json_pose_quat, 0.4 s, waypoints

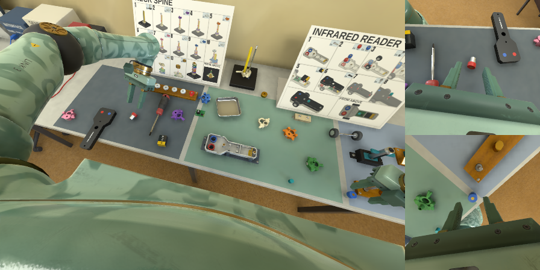R 298 -445 864, 0 0 -100, -56 -83 0, 44. L 438 381 859, -67 21 -71, 30 96 0, 45. Base. Camera 124 16 1362, 43 11 -90, 25 -97 0
{"right": {"position": [0.298, -0.445, 0.864], "rotation": [0.000, 0.955, -0.295, -0.003], "gripper": 0.044}, "left": {"position": [0.438, 0.381, 0.859], "rotation": [0.376, -0.137, -0.915, -0.059], "gripper": 0.045}, "base": [0.000, 0.000, 0.000]}

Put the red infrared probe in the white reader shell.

{"left": {"position": [0.418, 0.389, 0.814], "rotation": [0.373, -0.166, -0.911, -0.067]}}
